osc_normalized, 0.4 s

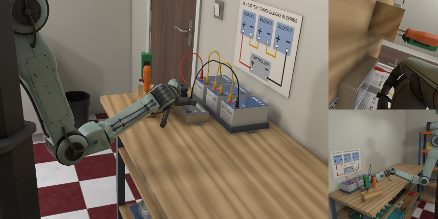R 672 -296 940, 70 -62 -34, 67 74 4, 0, tips 23 43 128, 25 67 130, 8 54 75, -13 52 67. Base. Camera -733 -627 1530, 87 27 -40, 32 -95 4

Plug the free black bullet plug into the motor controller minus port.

[0.000, 0.000, 0.000, 0.000, 0.000, 0.000, 1.00, 0.000, 0.000, 0.000, 0.000, 0.000, 0.000, 0.000, 0.000, 0.000, 0.000, 0.000, 0.000, 0.000, 0.000, 0.000]
